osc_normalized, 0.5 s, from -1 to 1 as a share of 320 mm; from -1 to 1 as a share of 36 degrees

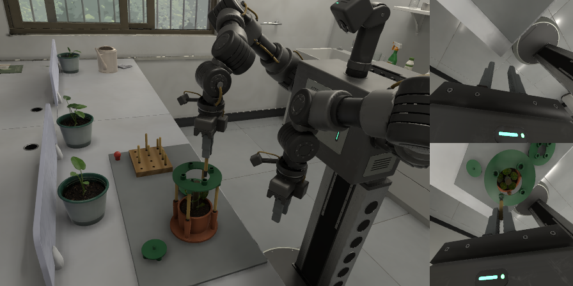R 515 0 328, 0 0 -100, -64 -77 0, 9. L 390 201 247, 0 0 -100, -87 -50 0, 30. Base. Camera 814 666 773, -38 -78 -49, -92 39 8

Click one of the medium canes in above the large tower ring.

[0.001, 0.001, -0.036, 0.000, 0.000, 0.000, 1.00, 0.000, 0.000, 0.000, 0.000, 0.000, 0.000, 0.46, 0.000, 0.000, 0.000]
